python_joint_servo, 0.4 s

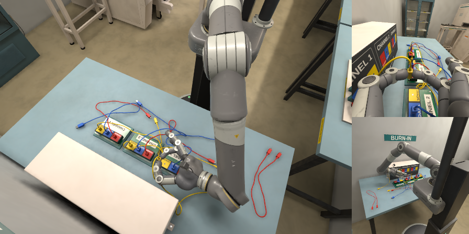R joints -14 72 16 75 154 -123 106, 615 -1 146, -7 -95 -30, -100 7 2, 7, tips 0 -17 157, 30 96 176, 0 13 159, -30 95 176. Torso joints 903. Base. Camera 778 136 839, -44 -20 -87, -43 90 1
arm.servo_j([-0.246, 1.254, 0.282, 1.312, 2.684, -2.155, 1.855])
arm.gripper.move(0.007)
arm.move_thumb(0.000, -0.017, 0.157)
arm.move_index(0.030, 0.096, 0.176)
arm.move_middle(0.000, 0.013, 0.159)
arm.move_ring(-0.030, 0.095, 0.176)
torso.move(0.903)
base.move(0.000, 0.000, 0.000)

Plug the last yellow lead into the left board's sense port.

arm.servo_j([-0.257, 1.295, 0.280, 1.296, 2.677, -2.140, 1.870])
arm.gripper.move(0.000)
arm.move_thumb(0.000, 0.002, 0.146)
arm.move_middle(0.000, -0.015, 0.139)
arm.move_ring(-0.030, 0.096, 0.176)
